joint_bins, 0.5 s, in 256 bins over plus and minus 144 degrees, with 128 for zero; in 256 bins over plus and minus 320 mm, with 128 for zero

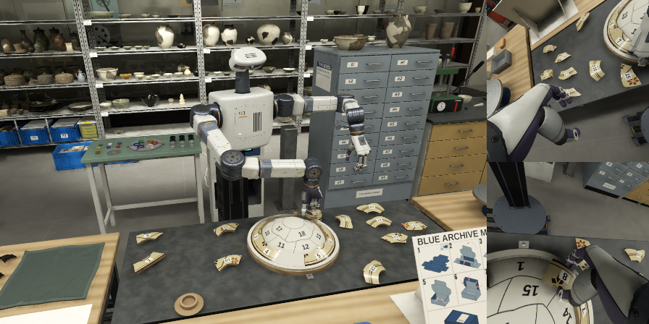R joints 69 1 -84 70 79 -83 -62, 505 73 62, 27 -34 -90, -58 69 -43, 46, tips 15 16 124, 24 77 125, 6 76 125, -10 42 56, -22 41 51. L joints 79 80 -76 117 79 -80 37, 447 368 213, -34 1 -94, -94 0 34, 54, tips 15 -12 124, 24 -81 125, 6 -81 126, -10 -40 66, -21 -39 59. Torso joints 770. Base. Camera 1514 -698 849, -83 39 -40, 44 90 -2

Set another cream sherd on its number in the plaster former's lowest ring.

128 128 128 127 128 129 128 82 128 128 128 128 128 128 128 128 128 128 129 127 128 128 128 128 128 128 128 128 128 128 143 128 128 128 128 128 128 128 128 128 128 128 128 128 128 128 128 128 128 128
